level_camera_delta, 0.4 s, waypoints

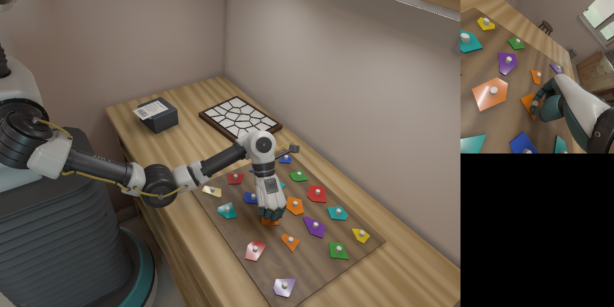R 153 741 539, -1 100 0, 33 0 -94, 2, tips 15 34 124, 16 59 126, 6 44 70, -10 40 62, -21 40 56. Base. Camera 772, 3 68 73, 100 -4 0

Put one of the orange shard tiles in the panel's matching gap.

R497455533500478500498t501505499i501495499m500500498r500501499l500501498
